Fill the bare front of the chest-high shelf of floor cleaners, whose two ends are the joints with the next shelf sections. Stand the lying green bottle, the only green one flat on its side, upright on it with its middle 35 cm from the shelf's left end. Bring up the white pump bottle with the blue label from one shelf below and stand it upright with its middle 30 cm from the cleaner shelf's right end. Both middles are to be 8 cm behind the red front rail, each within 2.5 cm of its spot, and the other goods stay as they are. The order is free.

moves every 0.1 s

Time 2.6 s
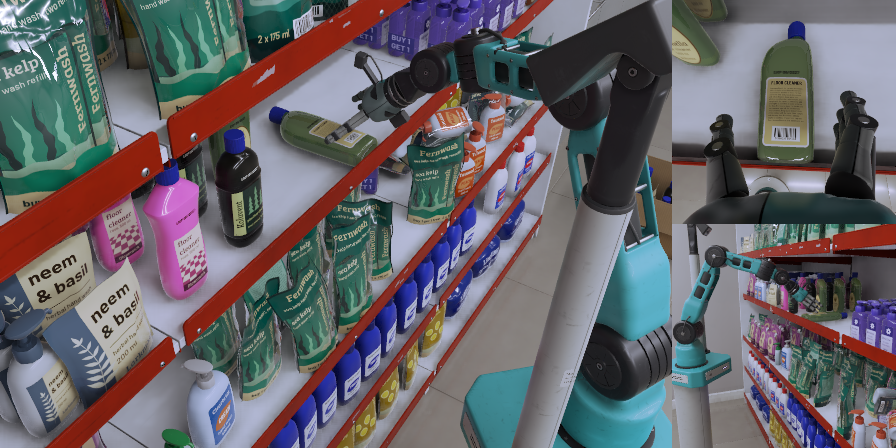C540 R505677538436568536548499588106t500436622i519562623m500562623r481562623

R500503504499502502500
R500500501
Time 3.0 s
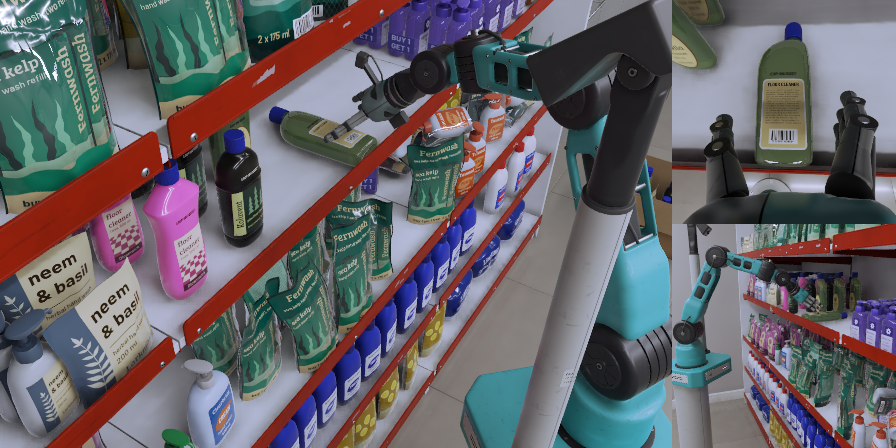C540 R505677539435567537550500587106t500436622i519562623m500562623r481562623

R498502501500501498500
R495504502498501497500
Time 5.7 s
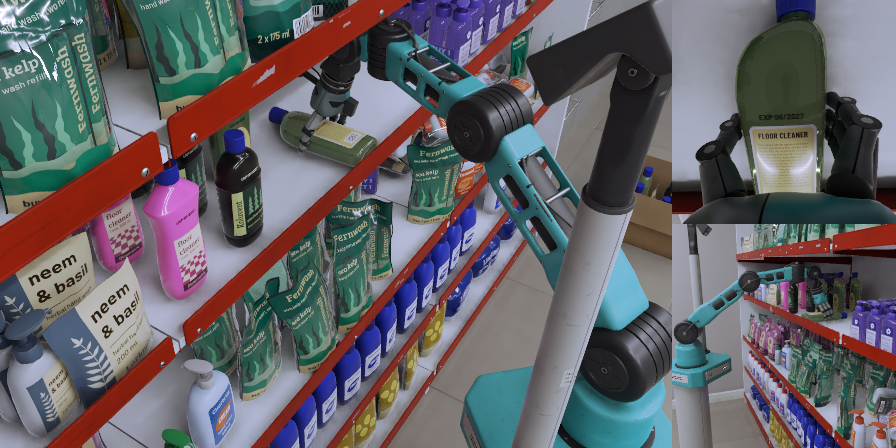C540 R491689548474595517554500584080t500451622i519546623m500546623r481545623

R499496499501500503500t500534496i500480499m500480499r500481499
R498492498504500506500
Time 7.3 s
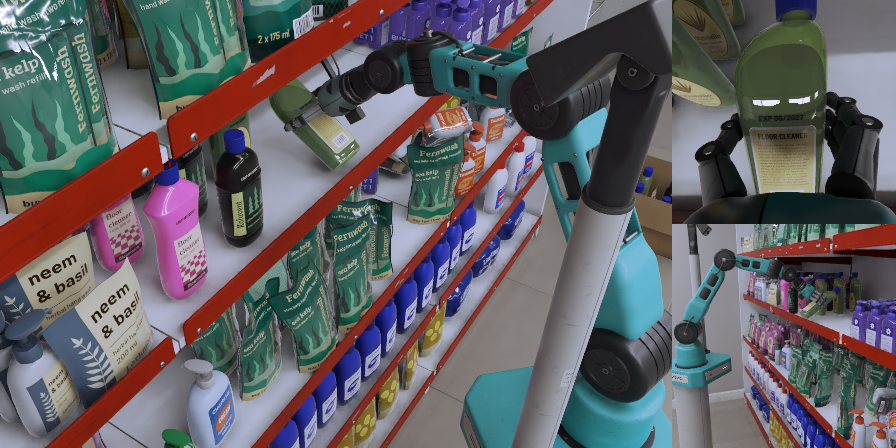C540 R486673538436564542555500584079t500451622i519546623m500545623r481544623

R500497498500500501500
R500494496502500503500
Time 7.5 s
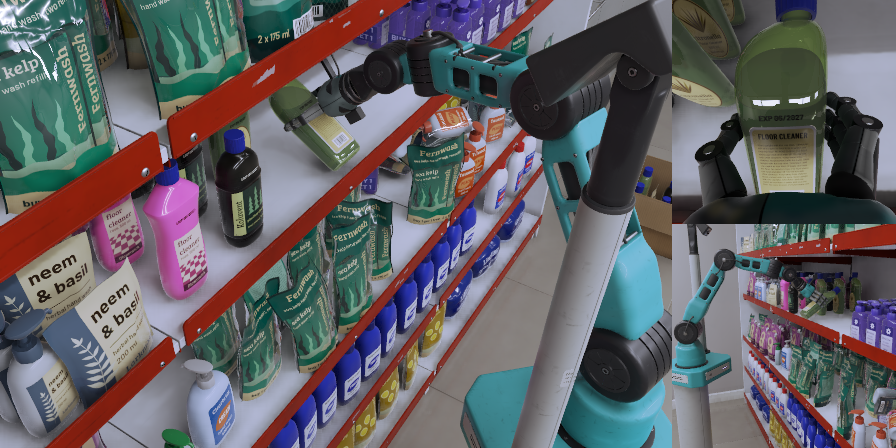C540 R486672538435564542555500584079t500451622i519546623m500545623r481544623

R499490492505501507500
R498486488508501511500
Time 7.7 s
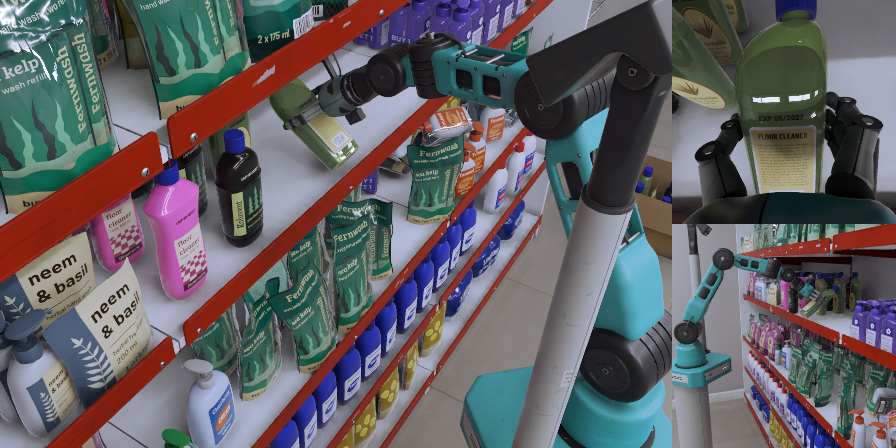C540 R486671537434561543555500584079t500451622i519546623m500545623r481544623

R499485484509501513500
R500485482510501515500
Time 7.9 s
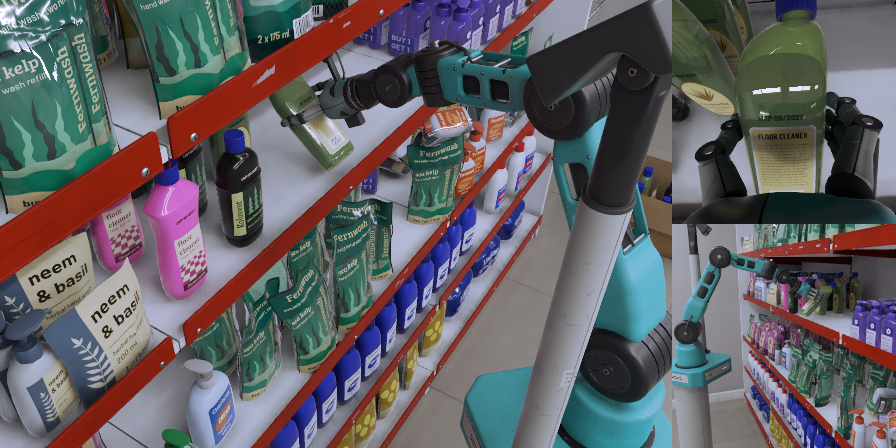C540 R485668534429552548555499583079t500451622i519546623m500545623r481544623

R498487480511501516500
R496490478511501516500
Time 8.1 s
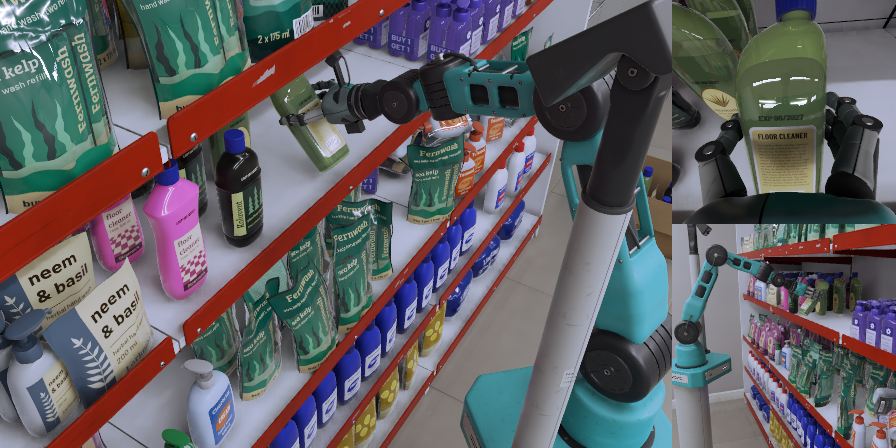C540 R485665529423537552556500583079t500451622i519546623m500545623r481544623

R494493476511501516500
R492496475511501516500
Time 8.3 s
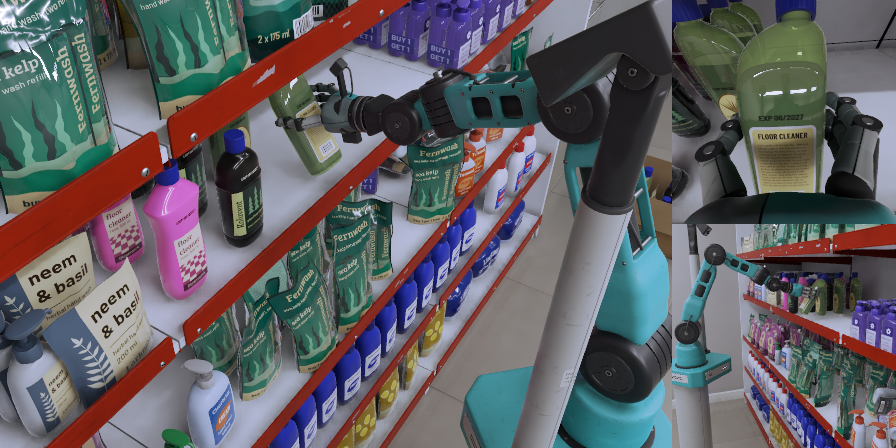C540 R483663524420523555557500582079t500451622i519546623m500545623r481544623

R490497475511501516500
R489497475511500516500
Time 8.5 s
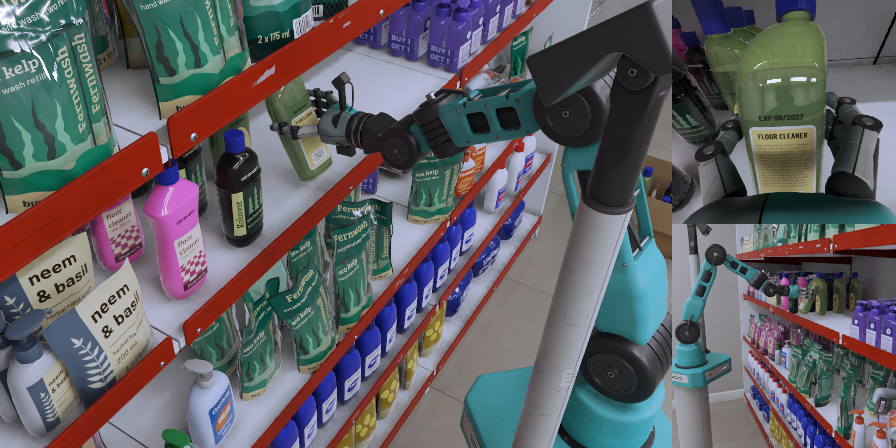C540 R481663519419510557558500582079t500451622i519546623m500545623r481544623

R490498475511499516500
R491500476511498516500
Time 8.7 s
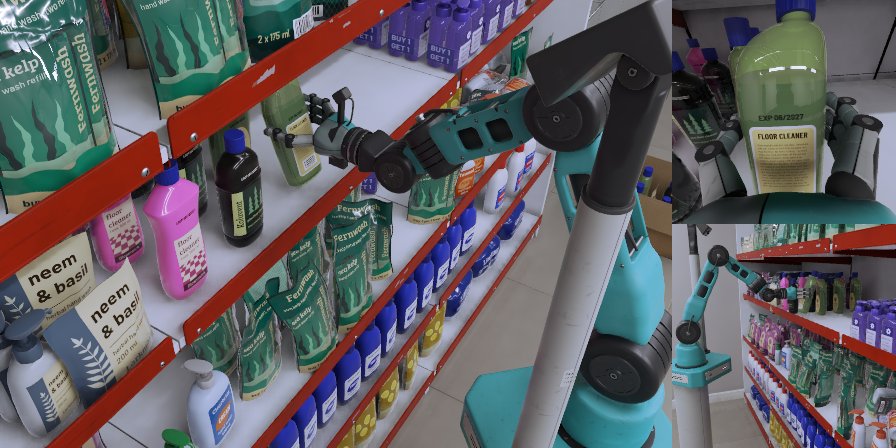C540 R479662514418496557557500582079t500451622i519545623m500545623r481544623

R492503478510497515500
R493506481509497514500
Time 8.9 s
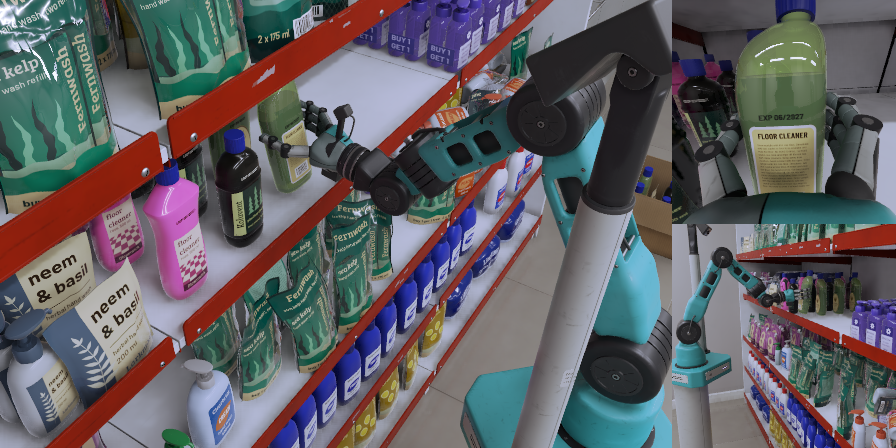C540 R478663509418483555555500583079t500451622i519545623m500545623r481544623

R496508486507497511500
R498510490505498507500
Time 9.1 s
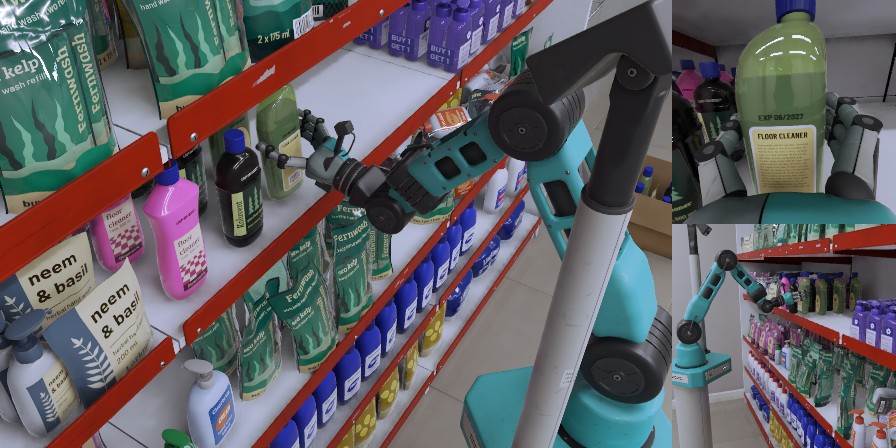C540 R477664506419473552554500584079t500451622i519545623m500545623r481544623

R500509497
R499506498
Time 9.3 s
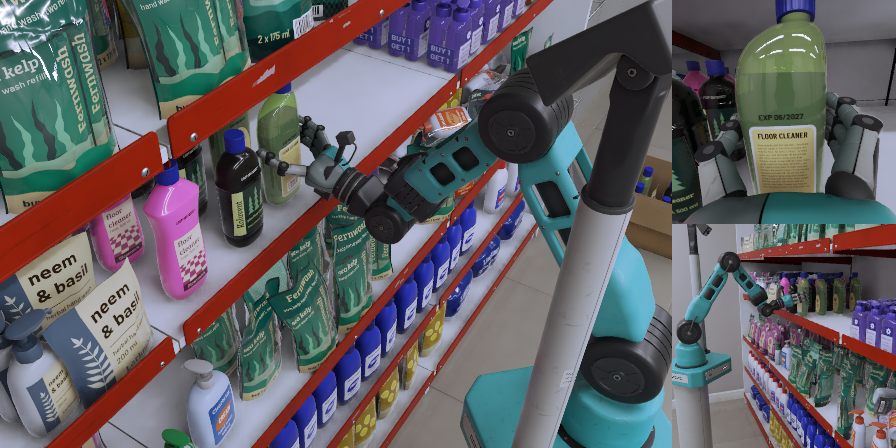C540 R477666505419470551553500585079t500451622i519545623m500545623r481544623

R500503500500500501500
hold
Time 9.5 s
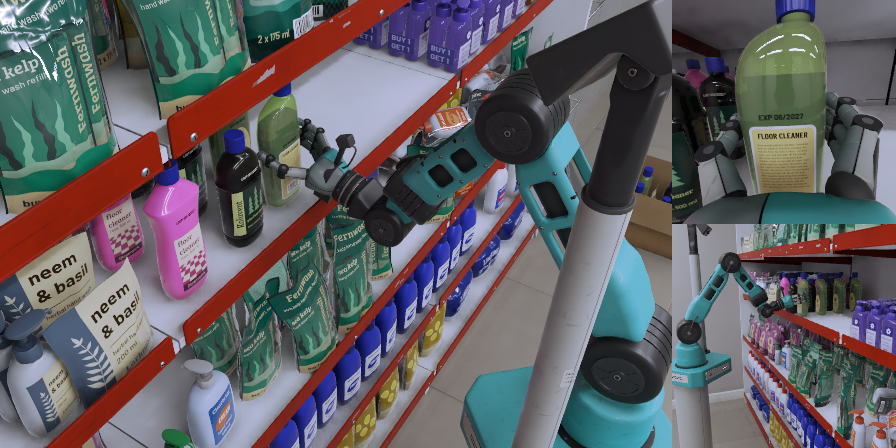C540 R477667505419469551553500585079t500451622i519545623m500545623r481544623

hold
Rt500531497i500485500r500488500
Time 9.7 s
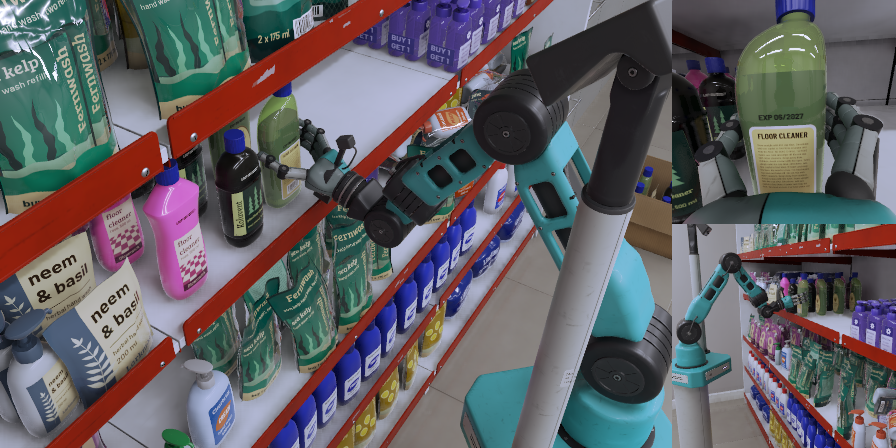C540 R477667505419469551553500585079t500451622i519545623m500545623r481544623

Rt500527499i500489501m500483500r500490500
Rt500517502i500501502m500493502r500501501
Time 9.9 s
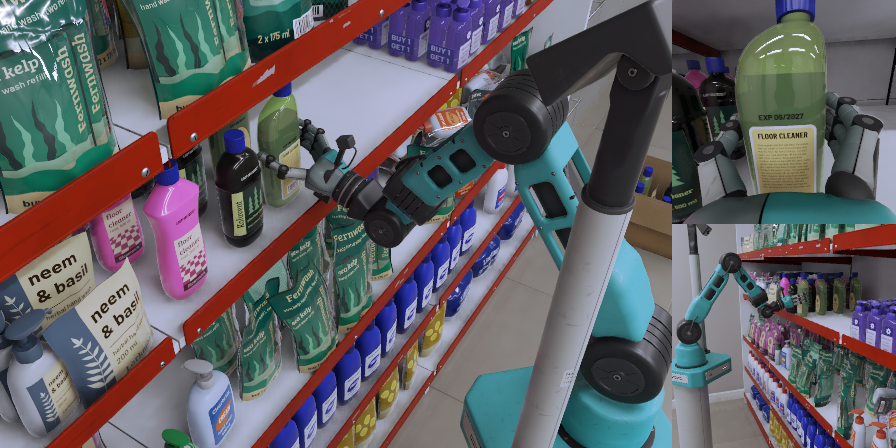C540 R477667505419469551553500585079t500451622i519546623m500545623r481544623

Rt500498503i500520498m500503502r500523497
Rt500487501i500530492m500513501r500538488
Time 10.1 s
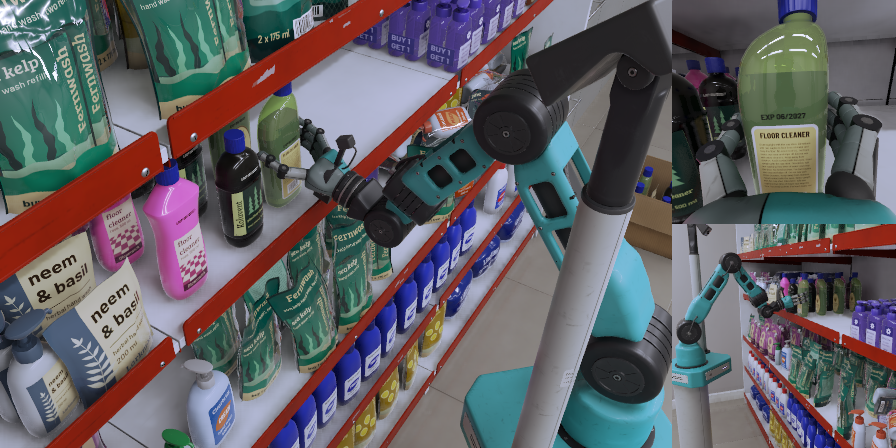C540 R477667505419469551553500585080t500452622i519549624m500547624r481547623

Rt500483499i500528490r500532488
Ri500520490m500511499r500520489
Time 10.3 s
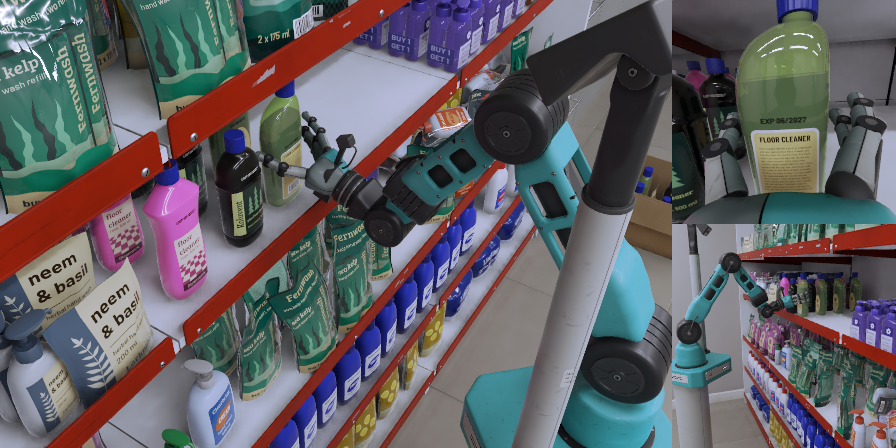C540 R477667505420469551553500585093t500446624i519568620m500554625r481571619

Rt500493498i500511493r500510492
Ri500509493r500506495
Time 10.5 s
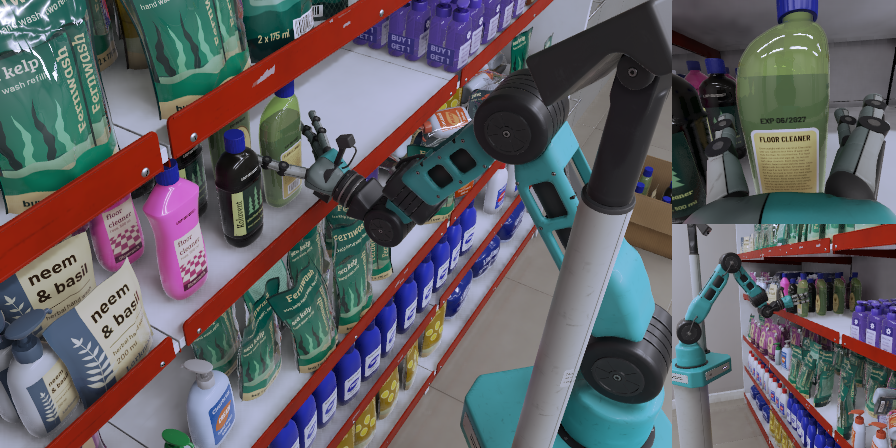C540 R477667505420469551553500585106t500437623i519581613m500561624r481583611

R500501500
R501500499499500499500
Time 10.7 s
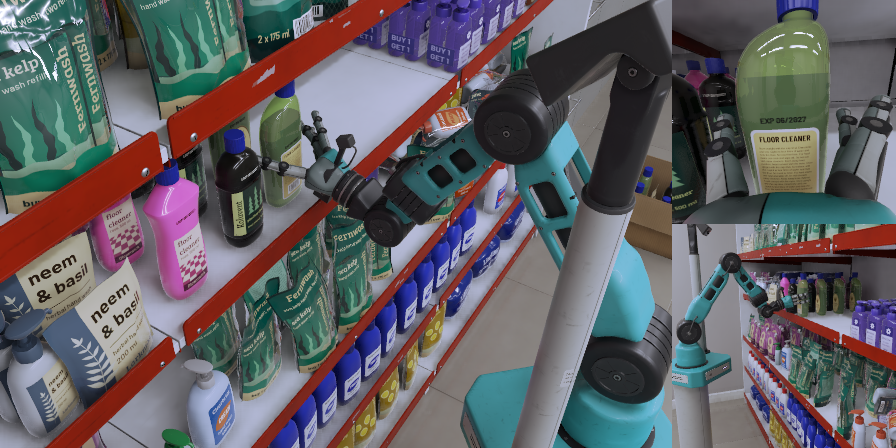C540 R477667505419469551553500585106t500437622i519585610m500562623r481586609

R503498497498500496500
R508495494496500492500
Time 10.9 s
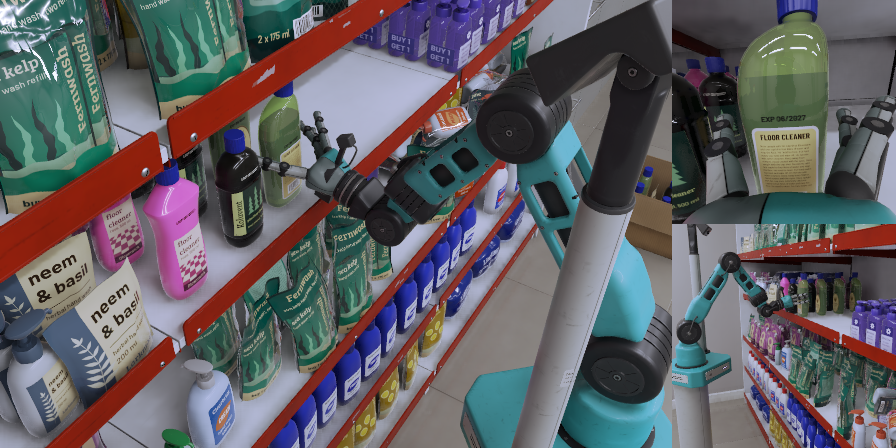C540 R477667505419471551553500585106t500437622i519586609m500562623r481586609

R515493490493500488500
R521494486490500485500
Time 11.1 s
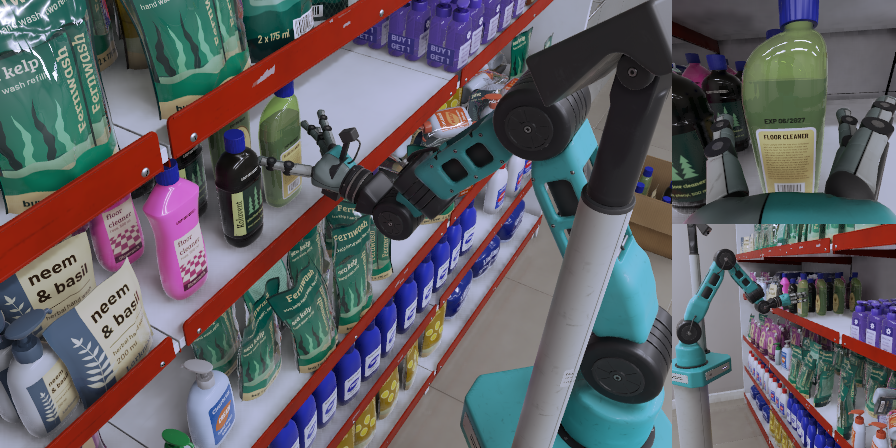C540 R480666503417481552553500585106t500437622i519586609m500562623r481586609

R525498483489500484500
R524504479489499483500t500501501m500497501
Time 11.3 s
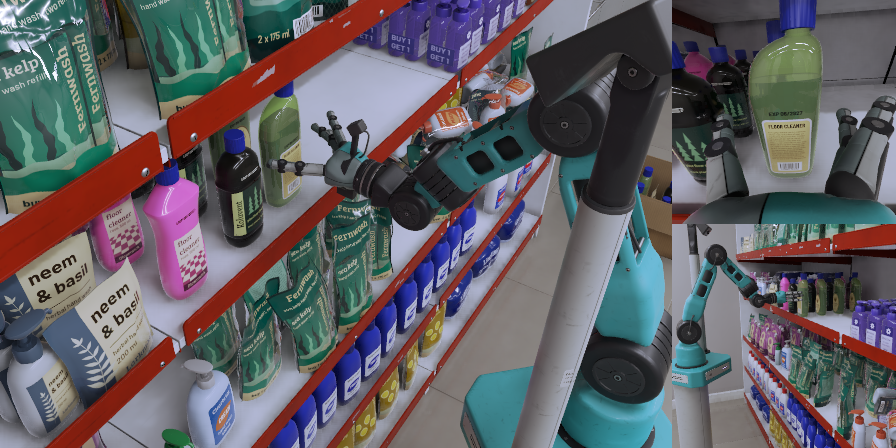C540 R485666499415494553553500585106t500437622i519586609m500562623r481586609

R521510474489498483500t500508503i500498501m500487504r500497502
R516516470489496484500t500503500i500500499m500497500r500501500
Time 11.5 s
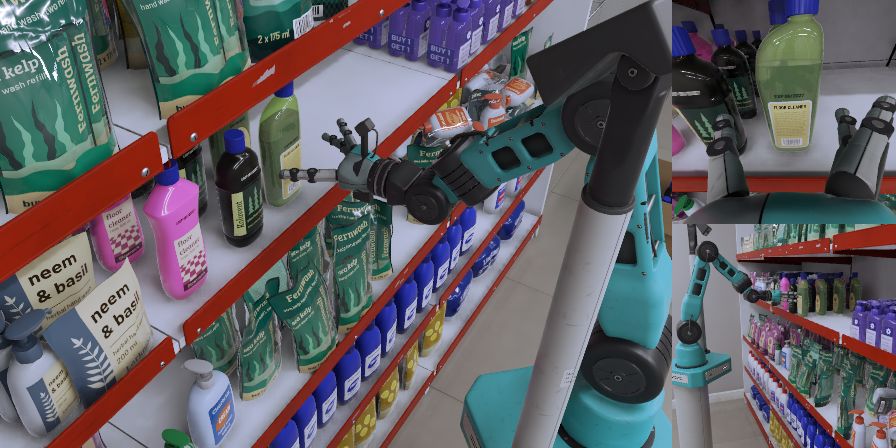C540 R490668494415508552552500585106t500437623i519586609m500559625r481585609

R511522467488495484500t500506499i500501499m500497499
R507527465489494484500t500506498i500502499m500497497
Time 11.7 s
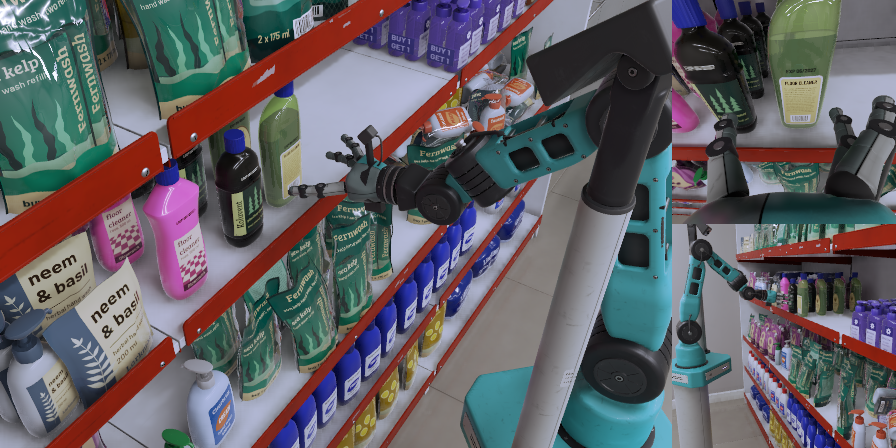C540 R492673487415522547549502587099t500442623i519585609m500556625r481585609

R505532463489494485500t500508498m500493498
R502537464490494487500t500509499m500491499
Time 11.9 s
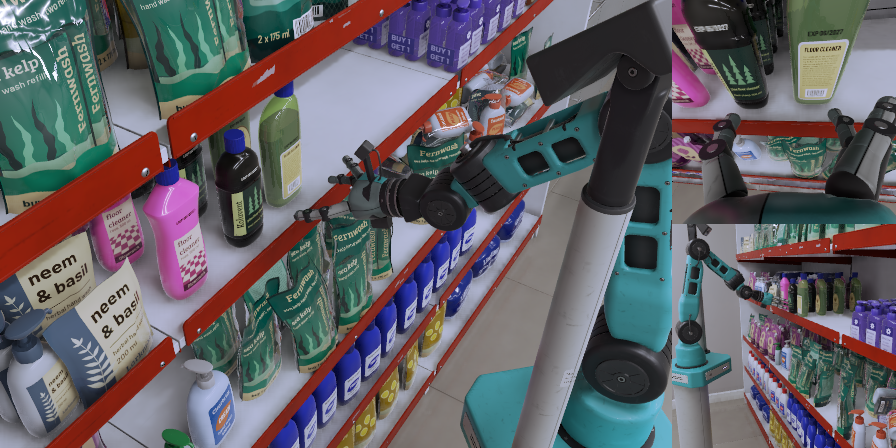C540 R493677481416532543546503589094t500445623i519587608m500553624r481586608

R498541465491494489500t500508499m500490499
R493545468492495491500t500507500m500495500
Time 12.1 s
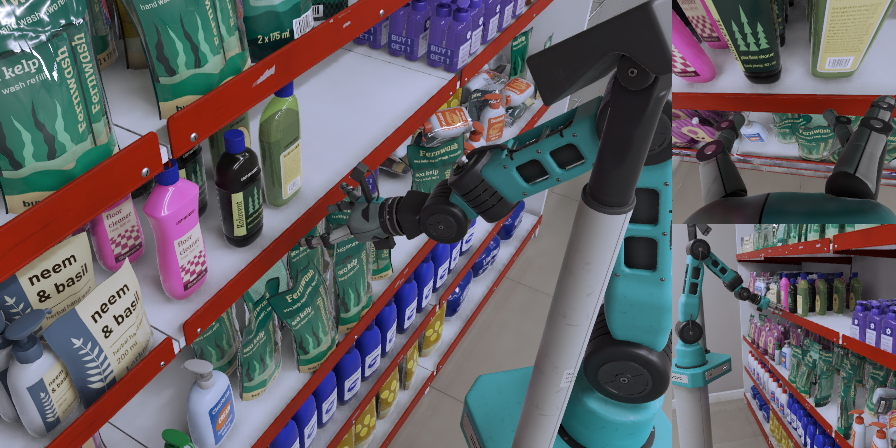C540 R493688472417544536542506590081t500451622i519586609m500546623r481586608

R489547470493496493500t500506500m500495500
R484547473494496494500t500506500m500496500
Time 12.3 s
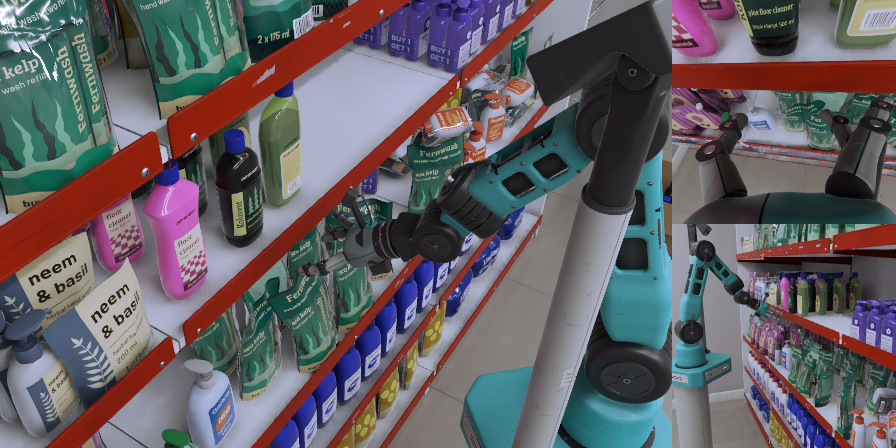C540 R491698466419550531540508591075t500454622i519585609m500544623r481586608

R480547475496496495500t500503501i500500499m500485500r500498502
R476546476497497496500t500497499i500501499m500499500r500500501
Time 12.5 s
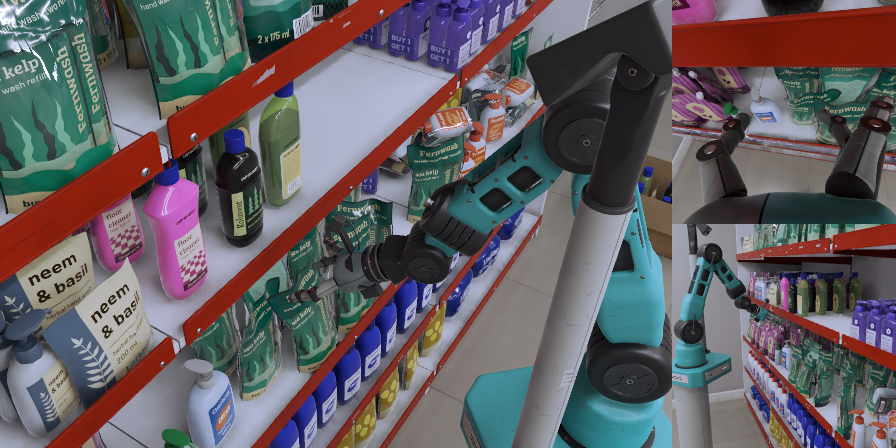C540 R488705462420553528538510592071t500456622i519585609m500541623r481586608

R472544476498498496500t500499499m500501500
R469544478499500496500t500503499m500504500
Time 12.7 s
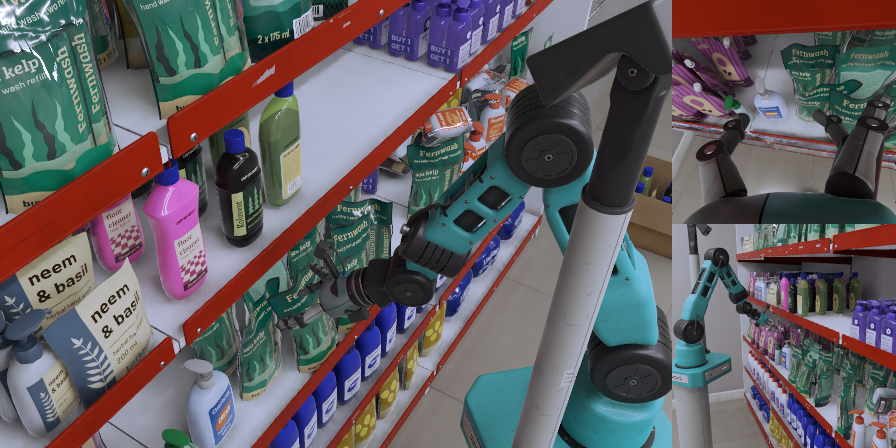C540 R481717456421557525537510592069t500455622i519584611m500538623r481586609

R468544479500502495500i500503497
R468545481501505495500r500502498
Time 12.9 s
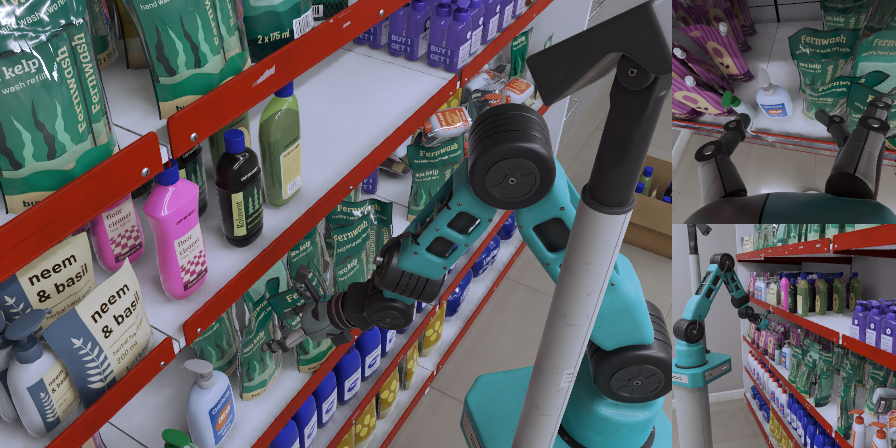C540 R475726451424559526538509592068t500457622i519584610m500539623r481585610

R469546482502507495500r500502498
R471546484503508496500
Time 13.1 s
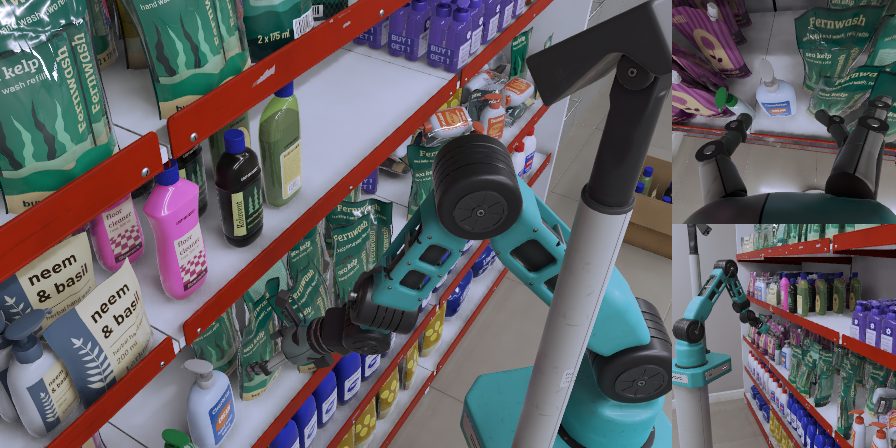C540 R470733449426561529541507591066t500458621i519584610m500539623r481585610

R474545484504508496500i500502498
R480537487504507498500
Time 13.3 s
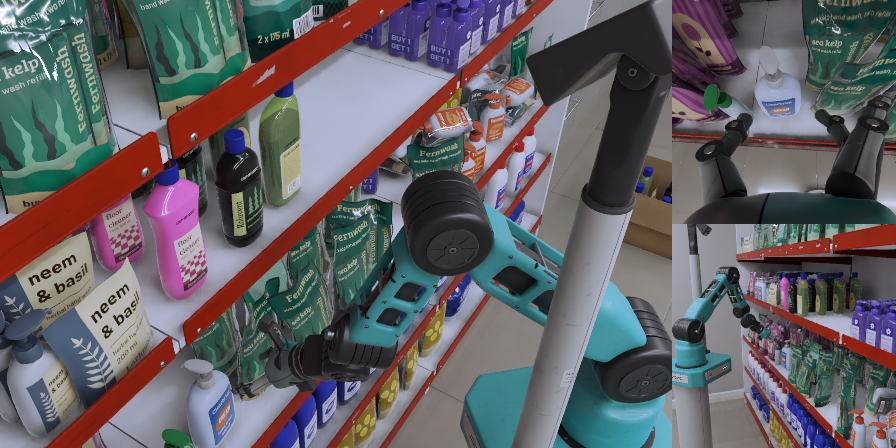C540 R464743445430563534547504588066t500458621i519584610m500539623r481585610

R486526491503505499500
R493514495502503500500
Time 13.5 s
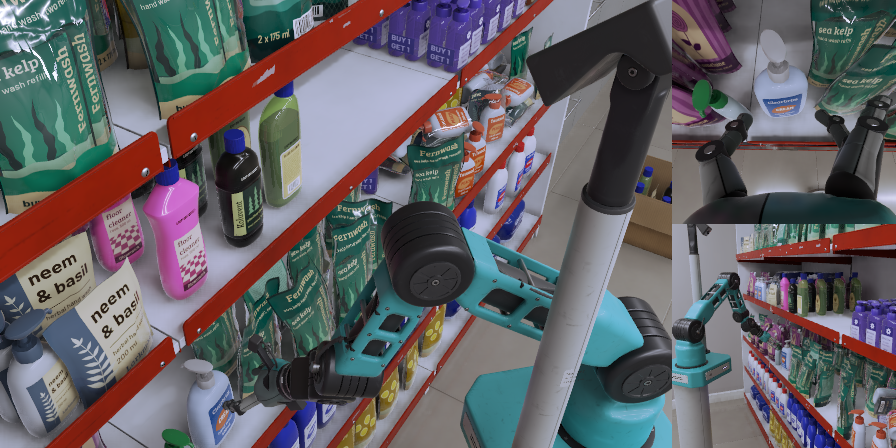C540 R459751443433563540551501586066t500459621i519584611m500539623r481585610

R497506498
hold
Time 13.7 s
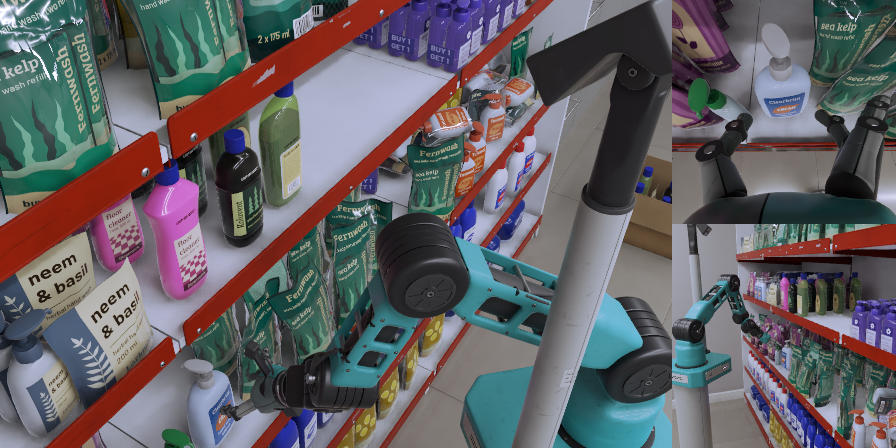C540 R459752442434562541552500585066t500459621i519584611m500539623r481585610

hold
R500500500
R496500501501502501500
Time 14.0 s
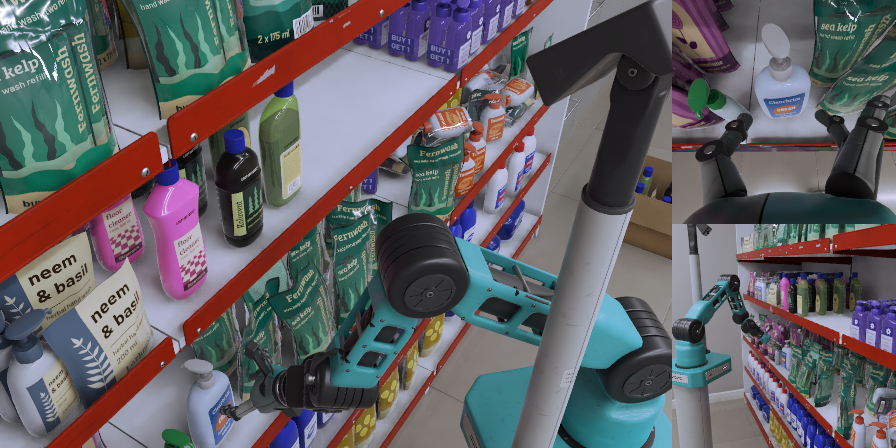C540 R458752442434562541552500585066t500459621i519584611m500539623r481585610

R491501504502504502500
R483503507503507505500
